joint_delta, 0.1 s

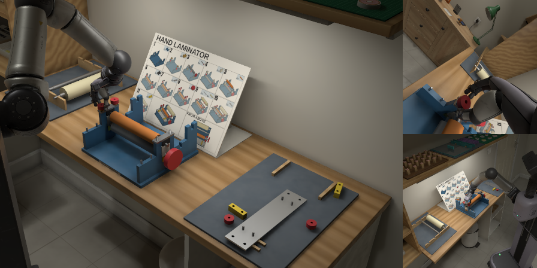R joints 138 6 -51 115 -95 62 45, 397 -365 1000, 0 -1 -100, 89 45 0, 31, tips 12 17 105, 20 62 106, 5 61 105, -8 35 51. Torso joints 815. Base. Camera -1004 -232 1779, 80 -27 -54, -30 -95 2

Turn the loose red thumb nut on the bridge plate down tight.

R445557516338290656363499t500501500i500499500m500500500r500499502 B500500500
